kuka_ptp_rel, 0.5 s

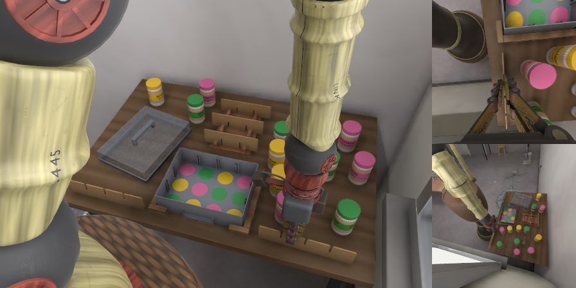R joints 13 28 41 104 0 5 58, 441 -95 52, 1 0 -100, 95 32 1, 5. Torso joints 350. Base. Camera 46 -237 766, 52 45 -72, 63 -78 -4

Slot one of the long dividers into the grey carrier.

PTP_REL {A1 -0.11, A2 -2.52, A3 -0.73, A4 1.72, A5 -0.01, A6 1.51, A7 0.12}
GRIP(0.1)
